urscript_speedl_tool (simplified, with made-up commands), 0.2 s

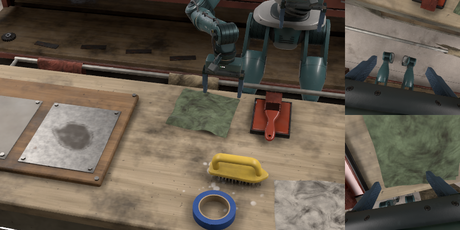R 139 995 1258, -2 100 -7, -96 0 27, 102. L 398 844 1403, 0 100 0, -98 0 22, 110. Camera 1902, -2 66 75, 100 2 0

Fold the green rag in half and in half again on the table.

right: speedl(in_tool([0.131, -0.056, -0.003, -0.05, 0.24, -0.04]), a=5)
right: rq_move(20)
left: speedl(in_tool([0.000, 0.000, 0.000, 0.00, 0.00, 0.00]), a=5)
left: rq_move(0)
